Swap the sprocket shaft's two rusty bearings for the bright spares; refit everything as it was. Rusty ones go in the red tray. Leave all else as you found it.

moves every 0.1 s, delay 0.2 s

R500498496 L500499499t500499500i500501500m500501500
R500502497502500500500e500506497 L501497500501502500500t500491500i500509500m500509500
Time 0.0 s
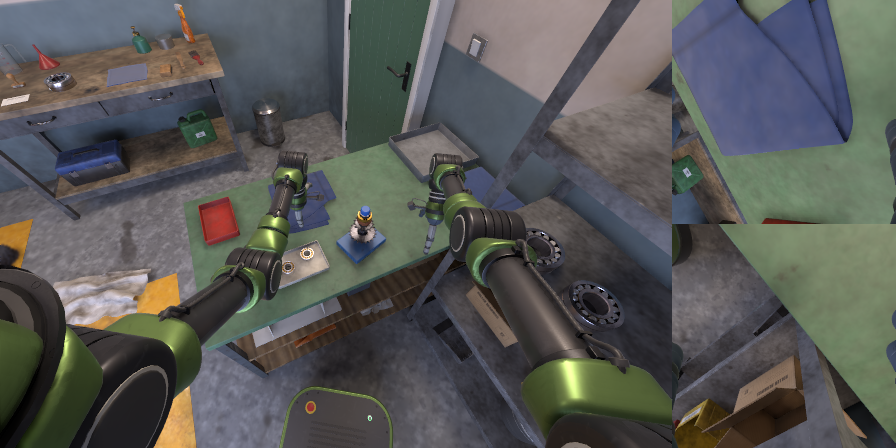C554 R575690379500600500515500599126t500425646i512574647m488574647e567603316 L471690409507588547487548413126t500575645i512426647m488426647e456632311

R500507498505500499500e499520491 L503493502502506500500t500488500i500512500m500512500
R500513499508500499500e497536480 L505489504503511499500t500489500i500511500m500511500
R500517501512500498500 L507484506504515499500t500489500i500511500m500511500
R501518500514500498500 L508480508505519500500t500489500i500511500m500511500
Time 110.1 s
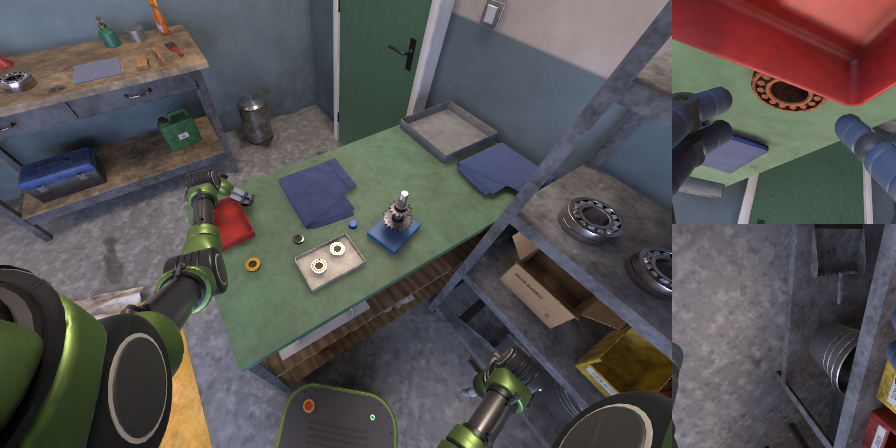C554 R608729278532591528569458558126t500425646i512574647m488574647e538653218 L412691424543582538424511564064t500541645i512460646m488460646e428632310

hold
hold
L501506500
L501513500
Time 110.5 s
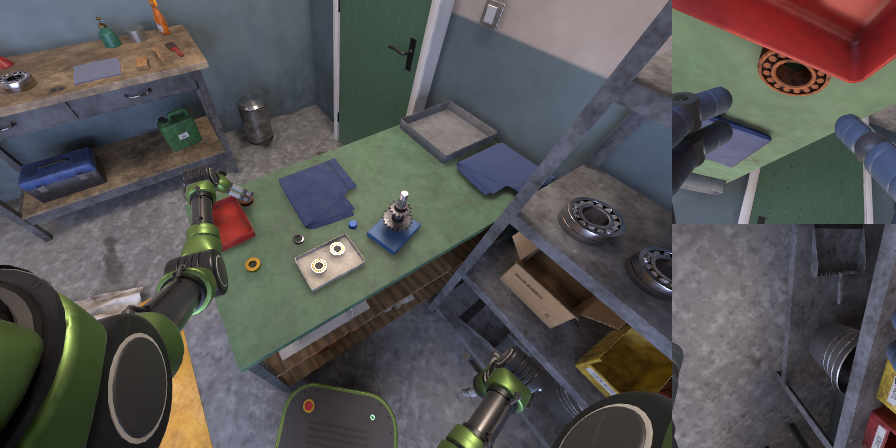C554 R608729278532591528569458558126t500425646i512574647m488574647e538653218 L412689424543582538424511564064t500541645i512460646m488460646e428632310

L501520500
L501521500
L500519499
L500515498
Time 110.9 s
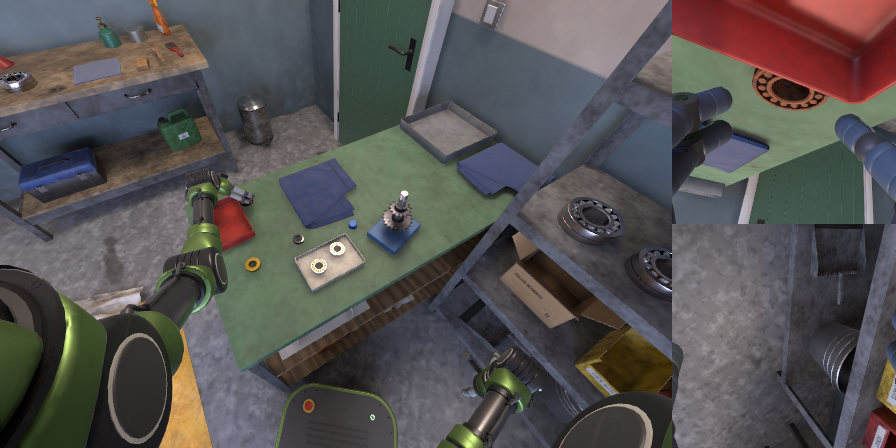C554 R608729278532591528569458558126t500425646i512574647m488574647e538653218 L412695425544582537424511564064t500541645i512460646m488460646e427630312

hold
hold
L501500499
hold
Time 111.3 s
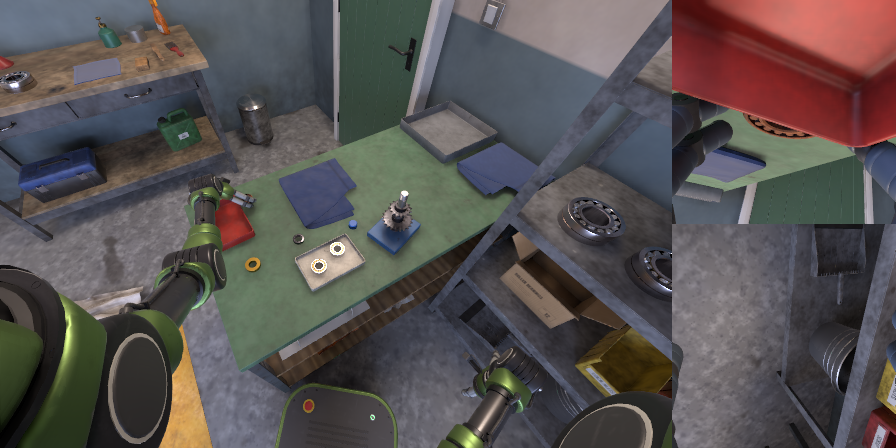C554 R608729278532591528569458558126t500425646i512574647m488574647e538653218 L412699425544582538424511564064t500541645i512460646m488460646e427629312

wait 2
L500489499t500500501
L500479499
L500471499
L501472499
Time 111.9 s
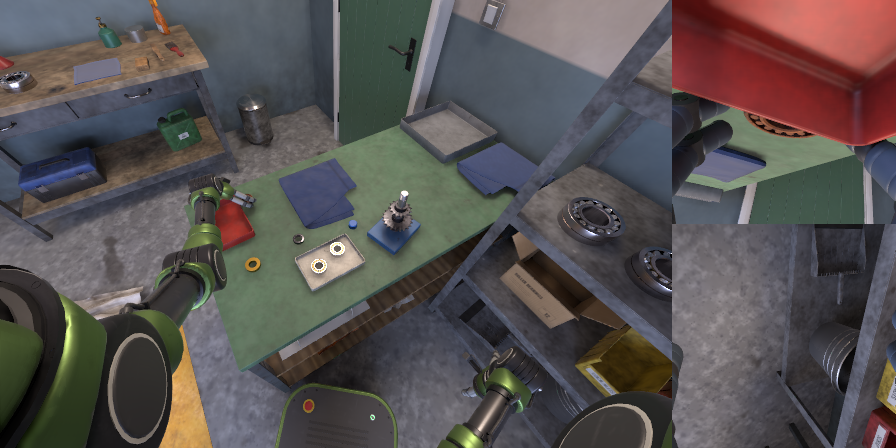C554 R608729278532591528569458558126t500425646i512574647m488574647e538653217 L412696425543582538424511564064t500542646i512460646m488460646e427630312

L501479499
L501488499
hold
hold
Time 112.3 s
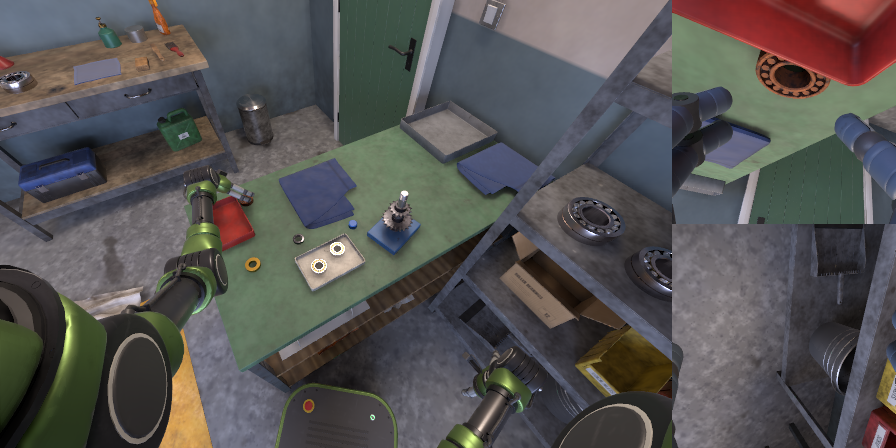C554 R608729278532591528569458558126t500425646i512574647m488574647e538653218 L412689425543582538424511564064t500542646i512460646m488460646e428631311

hold
L500506499
L500514499
L500520499
L500522499
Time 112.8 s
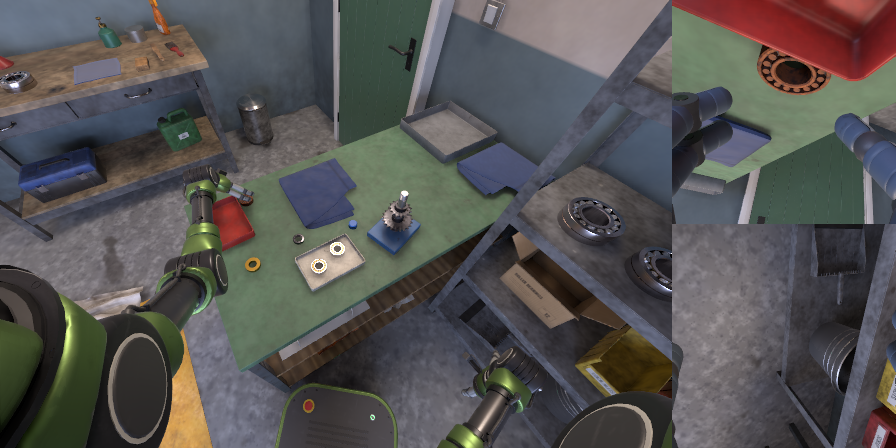C554 R608729278532591528569458558126t500425646i512574647m488574647e538653218 L412691425544582537424511564064t500542646i512460646m488460646e427631311

L500519498
L500515498
hold
hold
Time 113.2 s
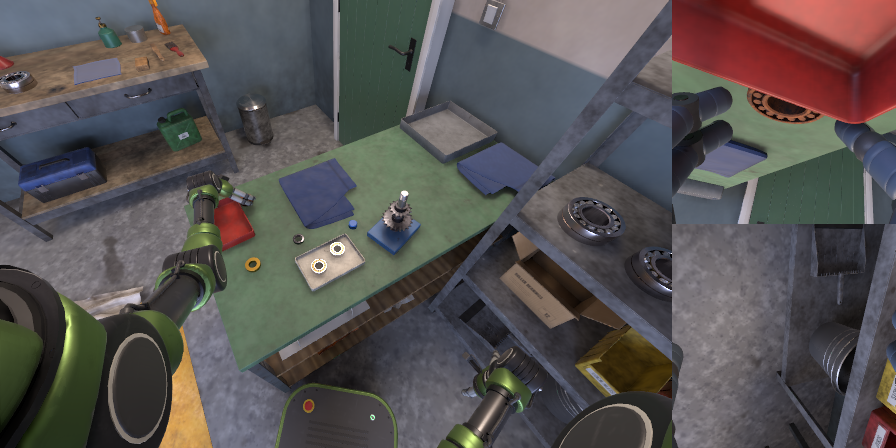C554 R608729278532591528569458558126t500425646i512574647m488574647e538653217 L412697425544582537424511564064t500542646i512460646m488460646e427630312

hold
Lt500500499
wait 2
L501489499
L501479499t500501500
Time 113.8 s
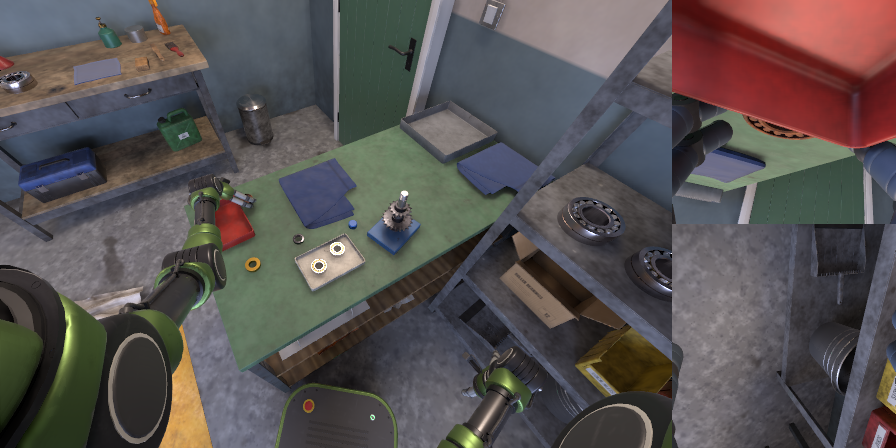C554 R608729278532591528569458558126t500425646i512574647m488574647e538653218 L412699425543582538424511564064t500541645i512460646m488460646e427629312

L501472499
L501472498
L501479499
L500488499
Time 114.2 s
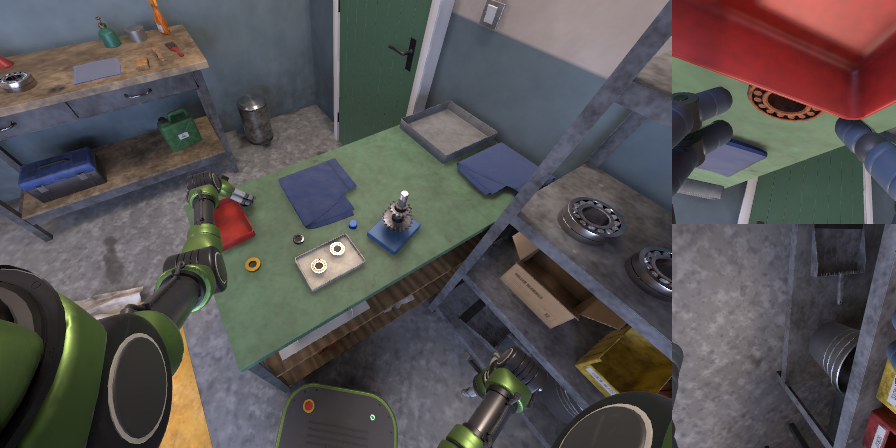C554 R608729278532591528569458558126t500425646i512574647m488574647e538653218 L412692424543582538424511564065t500542645i512460646m488460646e427631311

hold
L500498499
hold
hold
